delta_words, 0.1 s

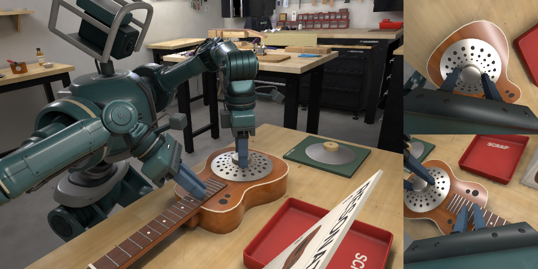R -29 334 494, 65 76 -2, -2 -1 -100, 14. L 71 328 610, 0 100 0, -1 0 -100, 52. Base. Camera 410, -3 40 92, 100 7 0

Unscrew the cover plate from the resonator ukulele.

R down 4 tipleft 1 open 1 L down 1 near 1 cw 27 B500500500
